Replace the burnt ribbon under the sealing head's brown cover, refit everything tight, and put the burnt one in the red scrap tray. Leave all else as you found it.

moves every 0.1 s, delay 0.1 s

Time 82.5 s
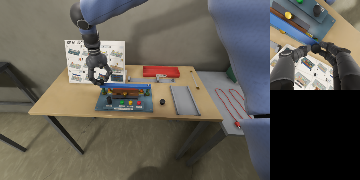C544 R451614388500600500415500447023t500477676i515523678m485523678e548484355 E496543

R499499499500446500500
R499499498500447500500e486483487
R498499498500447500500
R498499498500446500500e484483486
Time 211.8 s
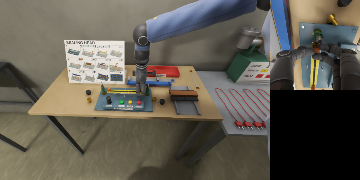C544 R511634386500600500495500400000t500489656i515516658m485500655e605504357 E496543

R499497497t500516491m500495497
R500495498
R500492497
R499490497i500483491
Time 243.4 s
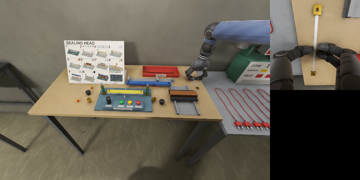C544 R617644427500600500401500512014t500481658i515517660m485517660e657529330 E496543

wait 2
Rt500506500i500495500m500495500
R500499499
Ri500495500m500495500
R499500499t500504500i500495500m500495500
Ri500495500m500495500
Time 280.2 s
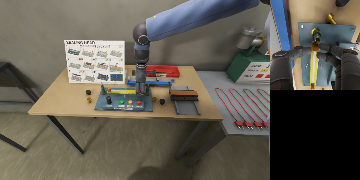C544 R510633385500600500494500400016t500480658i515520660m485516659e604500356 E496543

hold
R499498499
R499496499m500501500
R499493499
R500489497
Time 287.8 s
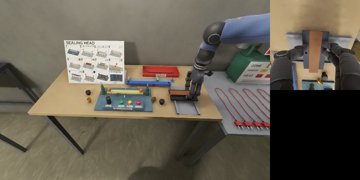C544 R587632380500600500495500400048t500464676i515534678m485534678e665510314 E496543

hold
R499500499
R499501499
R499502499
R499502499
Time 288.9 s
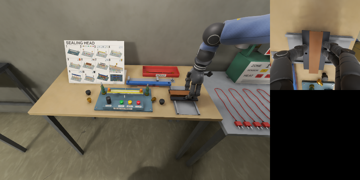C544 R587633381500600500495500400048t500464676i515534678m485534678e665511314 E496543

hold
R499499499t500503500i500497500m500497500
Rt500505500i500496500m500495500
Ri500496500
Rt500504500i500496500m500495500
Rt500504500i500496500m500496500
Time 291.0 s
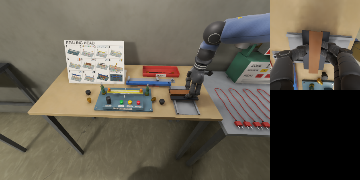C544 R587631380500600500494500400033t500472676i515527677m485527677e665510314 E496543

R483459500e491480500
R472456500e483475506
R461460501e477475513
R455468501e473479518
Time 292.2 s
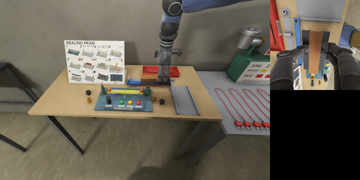C544 R536603383501600500494500400033t500472676i515527677m485527677e630487334 E496543

R445497502e459498523
R445502502e458501523
R446508502e458505524
R449515501e459510524
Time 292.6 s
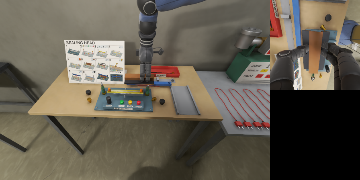C544 R513603385501600500494500400033t500472676i515527677m485527677e611484344 E496543

R455524501e462516524
R462534500e468523523
R474540500e477526521
R486539500e487526517
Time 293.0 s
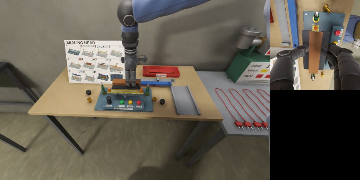C544 R495615385501600500494500400033t500472676i515527677m485527677e594489354 E496543

R495530499e496521512
R498518499e500515507
R499507499e502508503
hold
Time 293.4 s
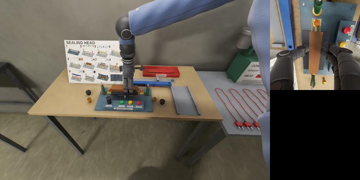C544 R493626386500600500494500400033t500472676i515527677m485527677e589497359 E496543

hold
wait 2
R500499499
R501500499
R501501499500499500500
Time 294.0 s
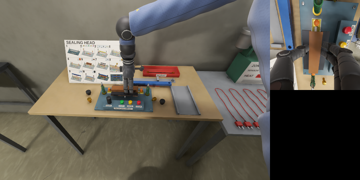C544 R493627386500600500494500400033t500472676i515527677m485527677e589497359 E496543

R500503499
R499504499
R499504499
R499503499
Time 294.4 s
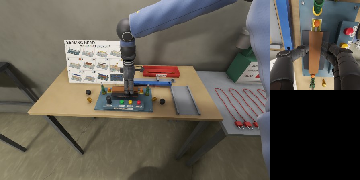C544 R494629386500600500495500400033t500472676i515527677m485527677e589499360 E496543

R499504499
R499504499
R499504499
R499503499
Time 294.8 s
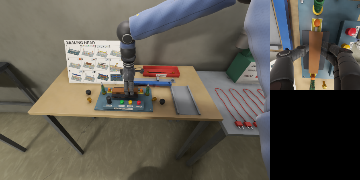C544 R494631386500600500495500400033t500472676i515527677m485527677e589500360 E496543

R499503498
R499502499
R499502499
R499502499
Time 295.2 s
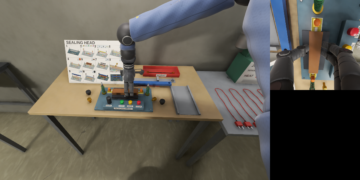C544 R494633386500600500495500400033t500472676i515527677m485527677e589502361 E496543

hold
R499501499
hold
R499498499
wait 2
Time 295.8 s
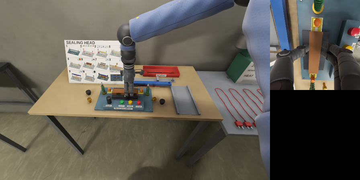C544 R493634386500600500495500400033t500472676i515527677m485527677e589502361 E496543

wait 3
Rt500523492i500484496
R499499499t500511497i500492498m500492498
Rt500499500i500499500m500500501
R499498499i500499500m500499500
R499498499t500501500i500499500m500499500
R500494499
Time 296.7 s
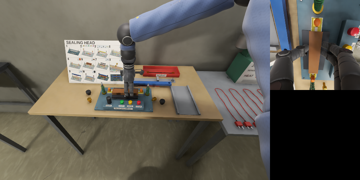C544 R493633386500600500495500400037t500469677i515528678m485528678e589502361 E496543

R500489499500499500500
R498478498500495500500t500503499m500499499
R495468498500491500500i500498499
R486462496500486500500t500504499m500499499
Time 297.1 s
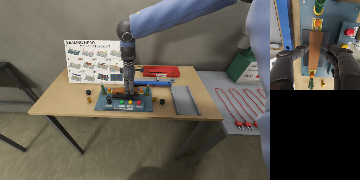C544 R493627385500600500500500400036t500470677i515529678m485528678e590500360 E496543

R473463493500482500500t500501500e479475493
R461470491500479500500t500499500i500501500m500501500e466477495
R454479490500478499500i500501501m500501501
R450488488500477500500
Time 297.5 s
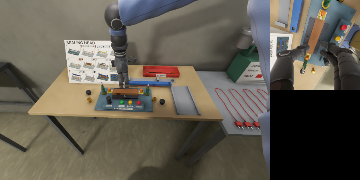C544 R481614383500600500527500404033t500472676i515527677m485527677e582489357 E496543

R448492488500476500500t500499501
R449494487500476500500e453494500
R448495487500477500500e452493497
R448498487500477501500e452496497
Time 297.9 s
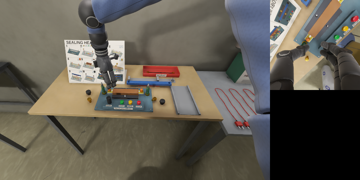C544 R460611378501600500558499418036t500470677i515528678m485528678e562485356 E496543

R449502487500477501500
R451510488500477501500i500501500
R454519489501477501500
R463527491501479501500
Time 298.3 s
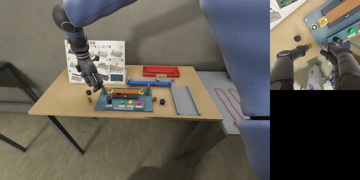C544 R439614374500600499582499442036t500470677i515528678m485528678e541484355 E496543

R474532493500481500500
R486529496500485501500
R495521498500489501500e490510502
R500510499501494501500e497504501
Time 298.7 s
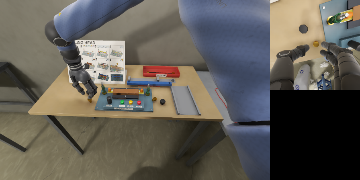C544 R430626372501600499594499465036t500470677i515529678m485528678e528491356 E496543

hold
R500499499
R500500499500500500500
hold
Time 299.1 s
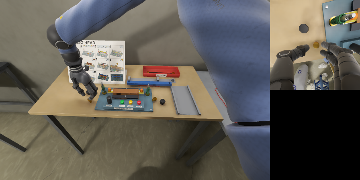C544 R430628372500600500595500468036t500470677i515529678m485528678e527491356 E496543

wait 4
R500499499
hold
hold
R500500499
R500505499
R500511499
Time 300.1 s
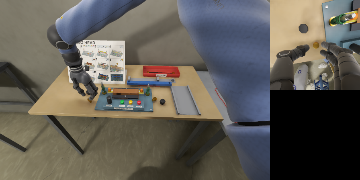C544 R430628372500600500595500469036t500470677i515529678m485528678e527491356 E496543

R500515498
R500514499
R500508499
hold
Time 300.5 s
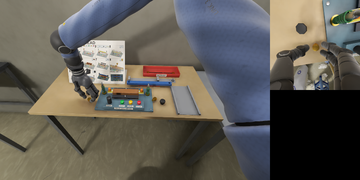C544 R430634372500600500595500469036t500470677i515529678m485528678e526495357 E496543

hold
hold
hold
Rt500505500i500496500m500496500
Rt500506500i500495500m500495500
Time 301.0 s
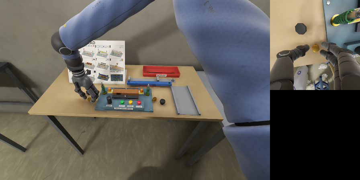C544 R430635372500600500595500469036t500470677i515529678m485528678e526495358 E496543

Rt500506500i500495500m500495500
Rt500506500i500495500m500495500
Rt500506500i500495500m500495500
Rt500506500i500495500m500495500
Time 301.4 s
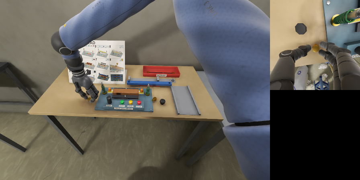C544 R430635372500600500595500469024t500477677i515524678m485523678e526495358 E496543

Rt500506500i500495500m500495500
Rt500501500i500495500m500499500
Rt500500499i500495500
Rt500505498i500498499m500496499
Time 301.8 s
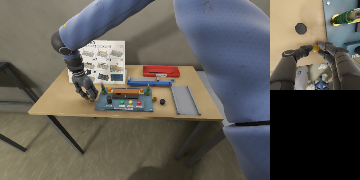C544 R430635372500600500595500469015t500482678i515518678m485520679e526495358 E496543

R499500499t500510497i500497499m500493498
Rt500512496i500496498m500492497
Ri500495497
Rm500491497
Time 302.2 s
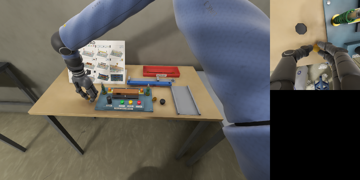C544 R430635372500600500595500469013t500483677i515517678m485520679e526495358 E496543

hold
hold
R500493499500497500500
R502487499500493500500
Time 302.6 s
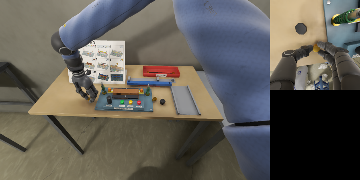C544 R430635372500600500595500469013t500483677i515517677m485520678e526495358 E496543

R512483500500486500500
R525481502500478500500
R538483504500471500500t500510496i500494499m500490497e530473492
R547485504500466500500t500512495i500493498m500489496e535471490
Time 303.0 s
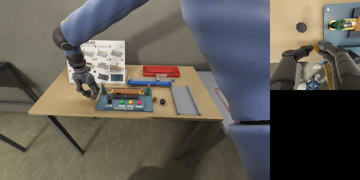C544 R436629372500600500599500488013t500483677i515517677m485520678e531489355 E496543

R552487504500463500500t500513495m500488496e537473489
R552487504500462500500e538474488
R552488504500461500500e536475487
R551488505500461499500
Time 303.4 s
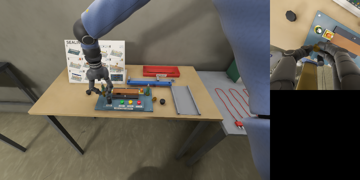C544 R456623374499600500592500539012t500484677i515517678m485520679e546476350 E496543

R550488505499463499500e540487492
R548490504499464499500e545496496
R540499503500469500500e535500498
R529507502500475500500
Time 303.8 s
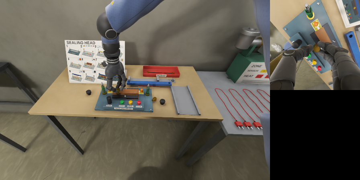C544 R478619376500600500558500581012t500484677i515517678m485520679e564469346 E496543

R515511501500482499500
R504511500500488499500
R500507499500494499500
hold
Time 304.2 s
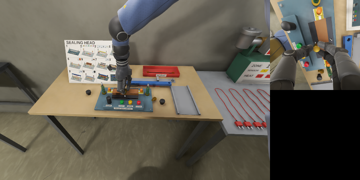C544 R485624377500600500532500595012t500484677i515517678m485520679e568470346 E496543

hold
hold
hold
hold
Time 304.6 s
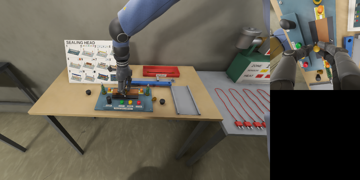C544 R486624377500600500531500595012t500484677i515517678m485520679e568470346 E496543

hold
hold
R498499499
hold
hold
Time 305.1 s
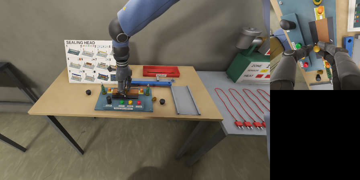C544 R486624377500600500531500595012t500484677i515517678m485520679e568470346 E496543

hold
R498499499
R497500499
R496502499
R497504499
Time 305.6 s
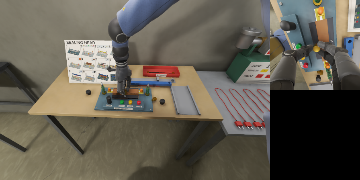C544 R485625377500600500531500595012t500484677i515517678m485520679e567470346 E496543

R499505499
R500505498
R499498499
R499498499
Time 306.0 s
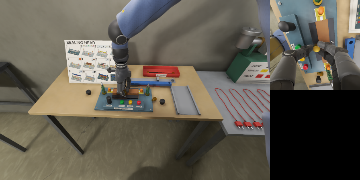C544 R485626377500600500531500595012t500484677i515517677m485520678e567471347 E496543

hold
hold
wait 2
Rt500510496
R500499499t500508497i500495498m500490496
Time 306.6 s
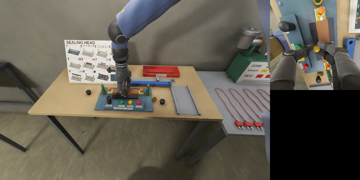C544 R485626377500600500531500595012t500484677i515517678m485520678e567471347 E496543

R500500500
R499501500
R498500499i500495499
R498500498t500510496m500489496
R498500498t500511496i500494498m500488496
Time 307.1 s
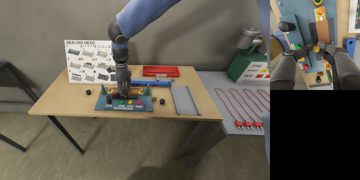C544 R485626377500600500531500595013t500483677i515517678m485520678e567472348 E496543

R499500497t500512495i500493497
hold
R500500498
R501500498
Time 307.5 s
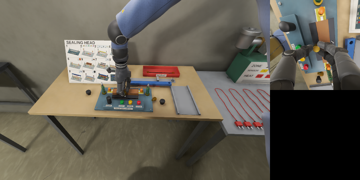C544 R484626377500600500531500595012t500483677i515516677m485519678e566471347 E496543

R501500499
R501500500
R500500500
R499500500
